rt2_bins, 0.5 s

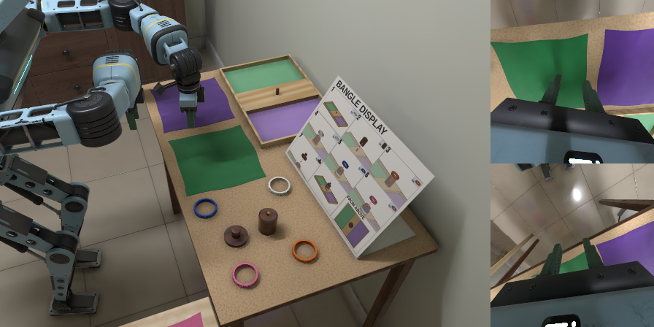R 406 61 114, 1 -1 -100, 2 100 -1, 40. L 583 59 112, -1 0 -100, 3 100 0, 40. Base. Camera 669 -974 1011, 5 68 -73, 100 -7 1

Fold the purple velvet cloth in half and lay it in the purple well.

0 128 128 128 128 128 128 162 128 128 128 128 128 128 162 167 143 152
